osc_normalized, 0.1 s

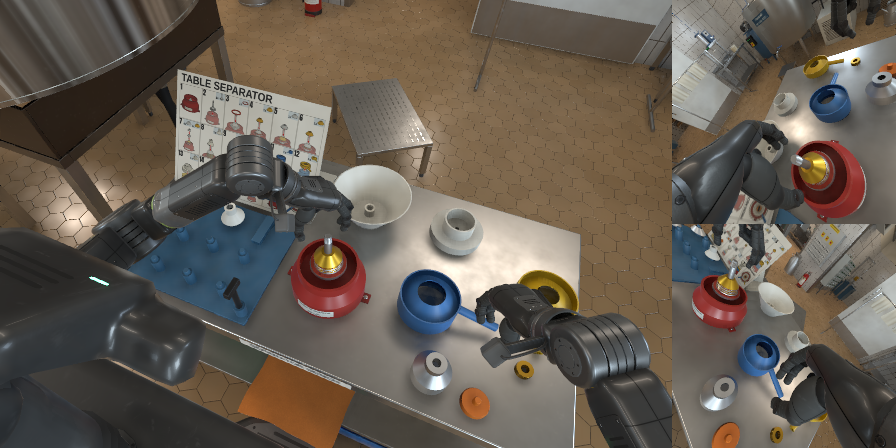R 398 -330 194, 1 0 -100, 86 50 1, 26, tips 15 26 124, 24 67 125, 7 67 125, -10 41 66, -21 40 59. L 470 7 205, 2 1 -100, -71 70 -1, 69, tips 15 -5 125, 24 -89 126, 6 -89 125, -10 -40 66, -21 -39 59. Base. Camera 62 -188 810, 56 23 -79, 39 -92 1

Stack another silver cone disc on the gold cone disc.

[0.000, 0.000, 0.000, 0.000, 0.000, 0.000, 0.45, 0.000, 0.000, 0.000, 0.000, 0.000, 0.000, 0.000, 0.000, 0.000, 0.000, 0.000, 0.000, 0.000, 0.000, 0.000, -0.004, 0.134, -0.012, 0.000, 0.000, 0.000, -0.44, 0.000, 0.000, 0.000, 0.000, 0.000, 0.000, 0.000, 0.000, 0.000, 0.000, 0.000, 0.000, 0.000, 0.000, 0.000, 0.000, 0.000, 0.000]
